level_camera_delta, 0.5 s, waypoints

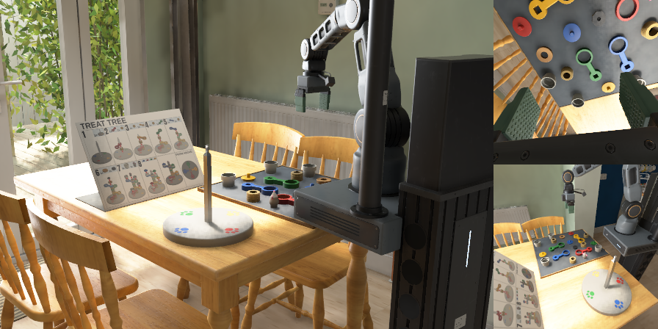R 220 286 1848, 0 100 0, -81 0 -59, 94. Base. Camera 592, 0 25 97, 100 0 0

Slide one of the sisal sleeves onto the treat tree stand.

R517504491498503498500 B500500500
